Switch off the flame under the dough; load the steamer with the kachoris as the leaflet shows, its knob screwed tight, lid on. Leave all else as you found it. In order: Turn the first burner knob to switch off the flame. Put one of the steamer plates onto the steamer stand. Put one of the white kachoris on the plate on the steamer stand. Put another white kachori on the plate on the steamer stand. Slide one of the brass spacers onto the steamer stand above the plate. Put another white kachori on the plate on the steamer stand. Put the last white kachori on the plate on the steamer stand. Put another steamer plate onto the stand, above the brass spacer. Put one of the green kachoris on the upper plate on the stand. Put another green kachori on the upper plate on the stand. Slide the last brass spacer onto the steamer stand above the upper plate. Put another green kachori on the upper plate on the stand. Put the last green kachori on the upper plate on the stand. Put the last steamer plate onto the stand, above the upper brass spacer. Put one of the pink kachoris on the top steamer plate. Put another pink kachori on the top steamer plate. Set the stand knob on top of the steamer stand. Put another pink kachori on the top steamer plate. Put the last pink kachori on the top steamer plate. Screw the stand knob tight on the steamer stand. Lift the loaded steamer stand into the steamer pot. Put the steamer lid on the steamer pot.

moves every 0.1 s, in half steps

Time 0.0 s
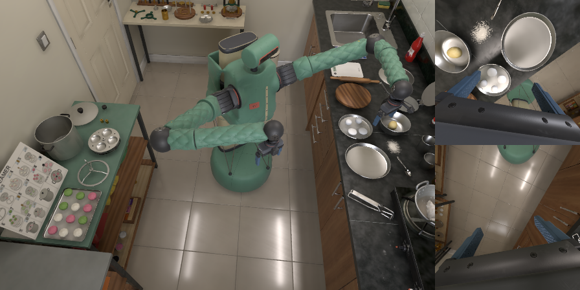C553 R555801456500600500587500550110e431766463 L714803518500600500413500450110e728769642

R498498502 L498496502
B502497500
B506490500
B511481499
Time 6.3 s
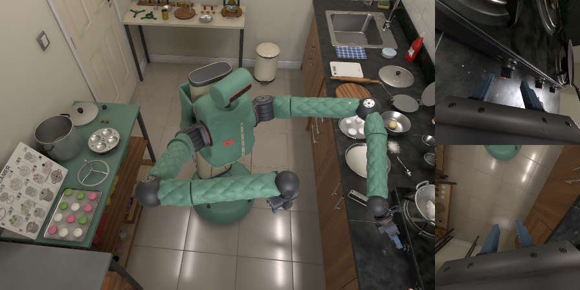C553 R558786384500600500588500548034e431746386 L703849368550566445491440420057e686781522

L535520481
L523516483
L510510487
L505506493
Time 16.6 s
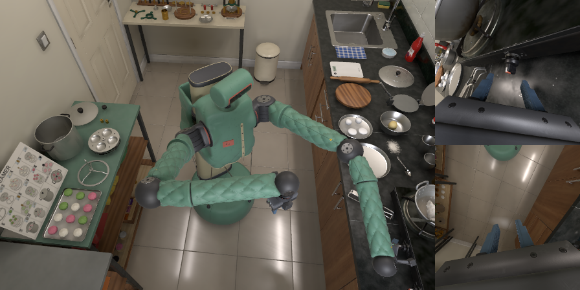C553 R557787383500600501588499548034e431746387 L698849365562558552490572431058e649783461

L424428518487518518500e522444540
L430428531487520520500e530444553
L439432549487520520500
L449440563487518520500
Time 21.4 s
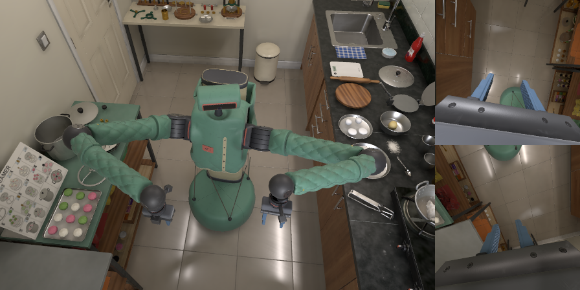C553 R440786370500600500598500481034e342747457 L549786367495597475402500519058e657769428

B511496416
B510496416
B511496414
B511496414
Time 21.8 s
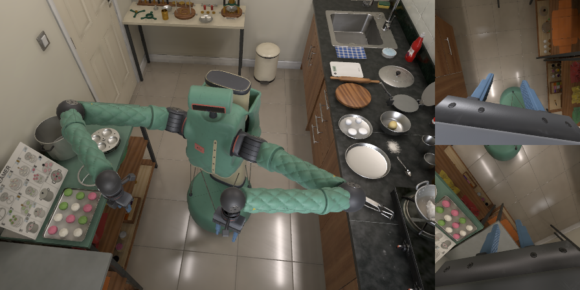C553 R398787386501600500590499457034e325747495 L503786355489597477410500544058e622769387

B511496412
B511496413
B511496413
B511496416
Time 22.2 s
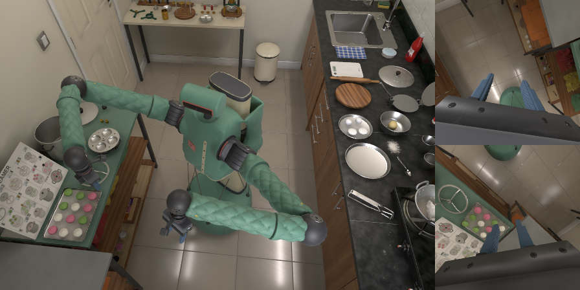C553 R360786413501600500576499435034e319747537 L454786356483597481424500566058e577769355

B511496415
B511497417
B510497420
B510496419
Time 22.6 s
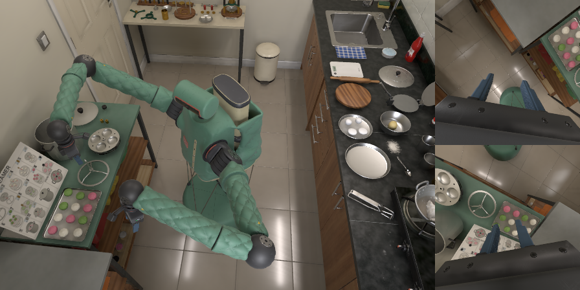C553 R330786451500600500554500416034e323747578 L403786370479597486446500584058e528769336

B510496424
L501496504 B510497424
B509497428
B509497433
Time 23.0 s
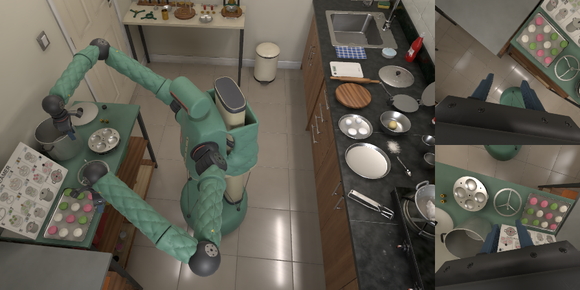C553 R313787488501600500534499406034e336747612 L367786392476597491466500594058e480769331

B508497435
B508497438
B507498442
B507498446
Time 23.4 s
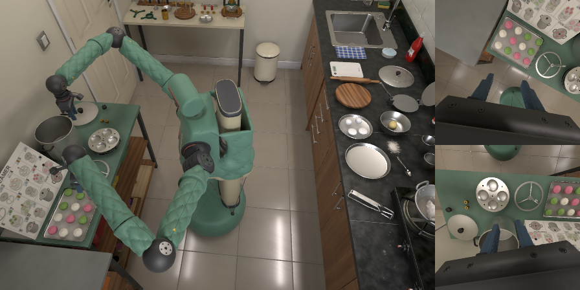C553 R307786520500600499515499401034e352747638 L341786417475597496485500599058e441769334

B506498451
B506498456
B505498460
B505499464
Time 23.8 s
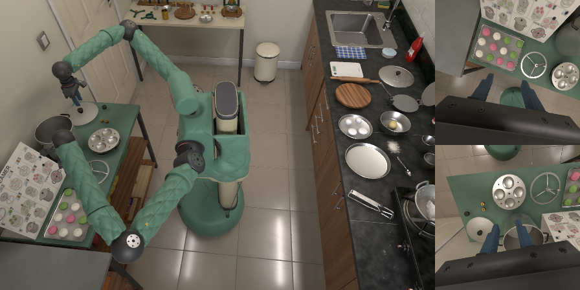C553 R306786544500600499502499400034e367746655 L325786437475597500499500600058e413769342

B504499470
B503499474
B503499480
B502499484
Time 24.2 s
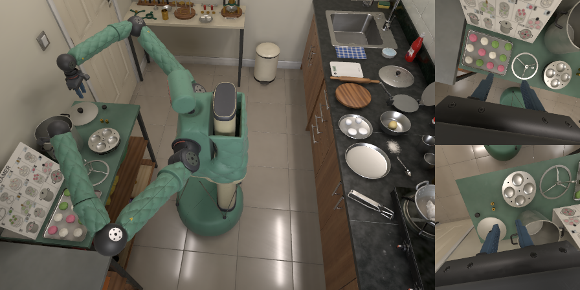C553 R306786557500600499494499400034e376747663 L318786448475597501506500600058e397769348

B501500489
hold
hold
R508524489492524497500 L494536487499512496500
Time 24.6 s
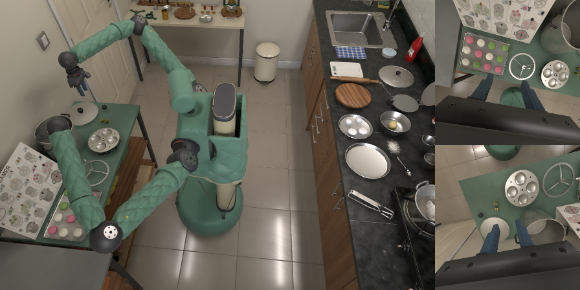C553 R307786561500600499492499400034e378746665 L316786453475597502509500600058e394769349

R511552482487548494500 L484576475495526493500
R510564477483558491500e490520509 L479592468495530491500e498548486
R512562476483558491500e494518509 L479590466495530491500e500542486
R514560476483558491500e494520509 L483588467495530491500e498542488
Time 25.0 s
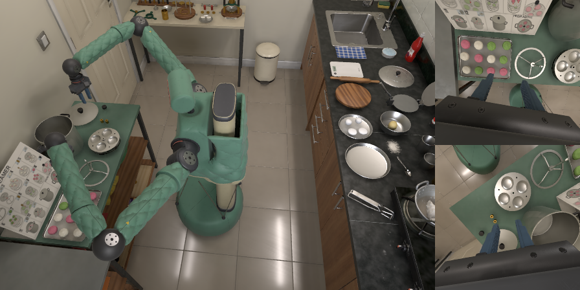C553 R309799556503599488454491412034e378750668 L311804446481598504529502596058e395779345

R514560476483558491500e494522509 L483588467493530491500e494542489
R514560476483558491500e494520509 L481590467493532491500e493538493
R512560476483556491500e494518509 L481590469495530491500e493534495
R510558475483556491500e495518507 L481588467495530491500e493532495
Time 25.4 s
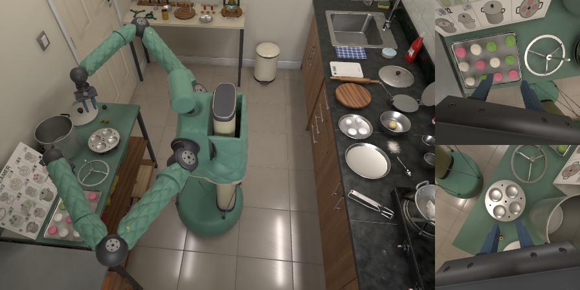C553 R311813550502597475421486441034e379753671 L307824438489599503550502586058e395787342

R510560475483558491500e495516505 L479590464495530491500e490530498
R510558477483558493500e495512503 L481588467495530491500e488528500
R508558477483560493500e496506501 L483588467495530493500e486526502
R508560477483558491500e493502495 L484582471495526493500e483522503
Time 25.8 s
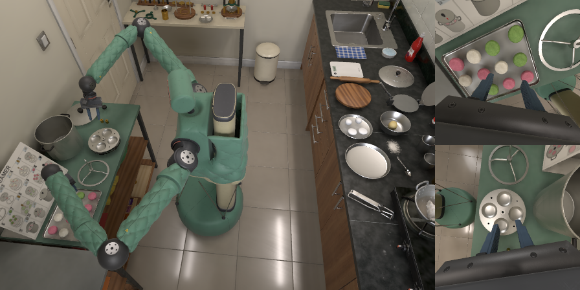C553 R313826545494593464402487482034e380754672 L302845430497600502569501573058e395794341

R510560477483558491500e490496488 L487578478497520495500e483520505
R510560477483558491500e491488482 L492570487496512497500e483516505
R507560479483558491500e486480473 L497556493498506500500
R507566481485554492500e481478465 L502538498
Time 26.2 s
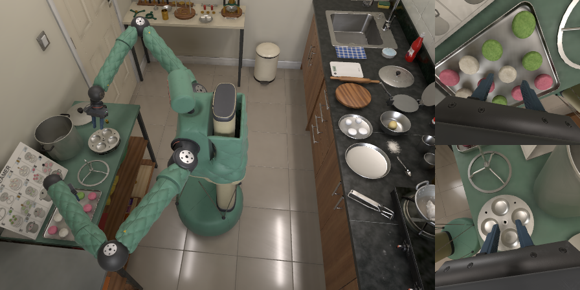C553 R314839540485589458402493521034e379751669 L300859427500600500576500565058e393798341

R507566485487544494500e472498471 L502520500500500500500
R506560491492528497500e465528488 L502508502
R502546498496514499500e469532493
R502528500
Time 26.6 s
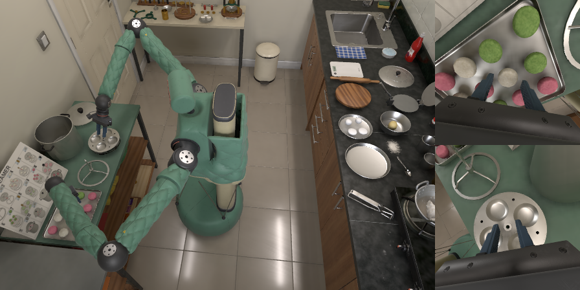C553 R315852537476587456412500547034e375752666 L300864426500600500576500565058e393798341

R504516501
hold
R502500502
R502498502
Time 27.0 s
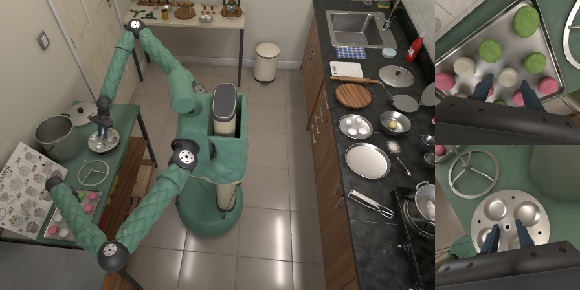C553 R315856537476587456412500548034e374753665 L300864427500600500576500565058e393799341

hold
R502498500
R502506498e482520497
R503516494e476534500
R503518496500498500500e477538502
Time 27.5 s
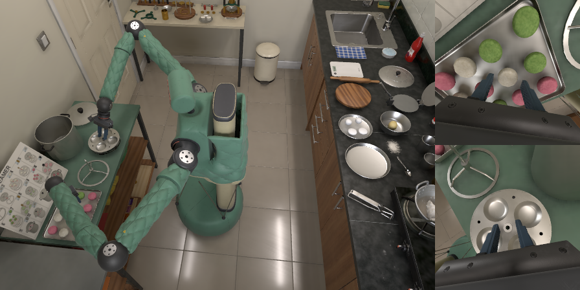C553 R315858536476587456412500548034e372755666 L300864427500600500576500565058e393798341

R502514500e483536507
R504506503
R504502501
hold
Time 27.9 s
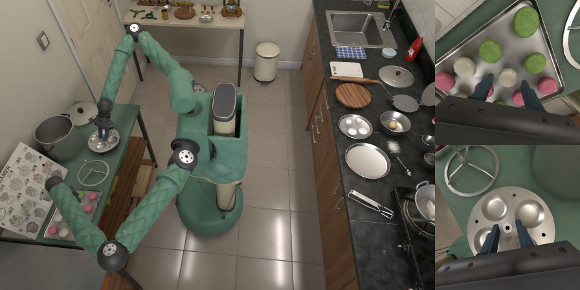C553 R315860536476587456412500547034e371759667 L300864427500600500576500565058e393798341

hold
R502498502500500500466
hold
hold
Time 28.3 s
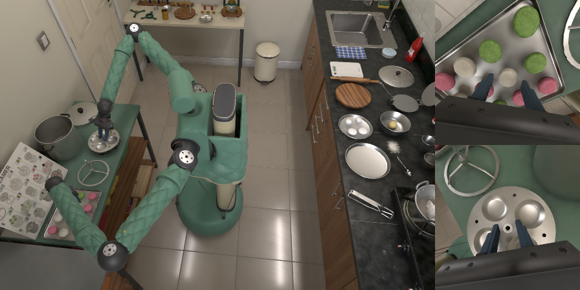C553 R315860536476587456412500547026e371759667 L300864427500600500576500565058e393798341

hold
hold
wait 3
R502452500
R502406500
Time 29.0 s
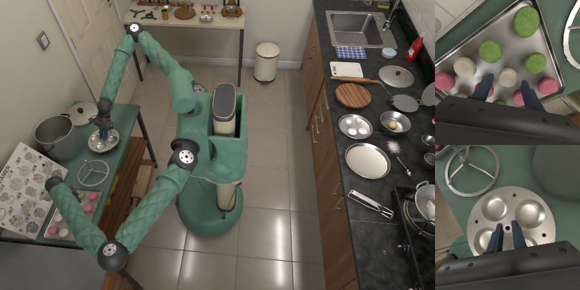C553 R315857536476587456412500547019e372758667 L300864427500600500576500565058e393798341

R502386502e529470509
R503390496e524470502
R499402471e503470480
R495418444e481468454
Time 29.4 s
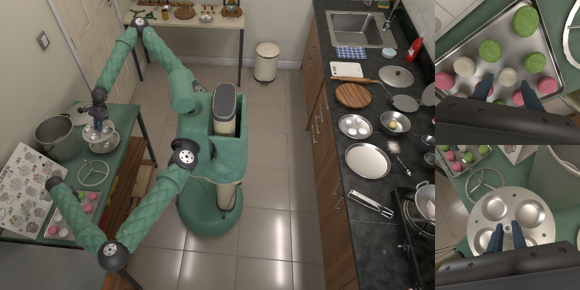C553 R315834533476587456412500547019e378750668 L300864427500600500576500565058e393799341

R491448418e457466428
R491478403e444472410
R491492395e437480401
R491496393e440482397
